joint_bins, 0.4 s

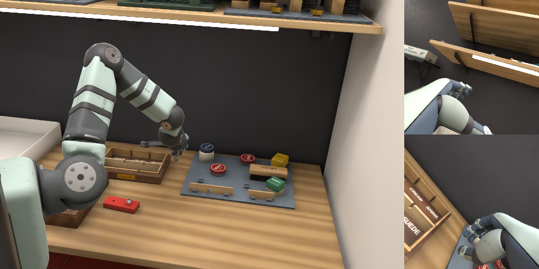R joints 137 15 -67 120 -48 29 -13, 392 -558 893, 22 -15 -96, 80 -54 27, 16, tips 13 25 104, 20 53 106, 5 54 105, -9 34 55. L joints 143 62 41 111 -17 -3 -4, 541 139 1187, 17 -97 -14, -91 -10 -41, 81, tips 13 10 103, 18 -89 104, 3 -89 105, -11 -90 102. Torso joints 627. Base. Camera -624 -150 1496, 81 -40 -43, -42 -91 4

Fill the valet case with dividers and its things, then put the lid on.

127 151 83 117 113 99 89 49 128 128 128 128 128 128 128 128 128 128 128 128 128 128 128 128 128 128 128 255 128 128 128 128 128 128 128 128 128 128 128 128 128 128 128 128
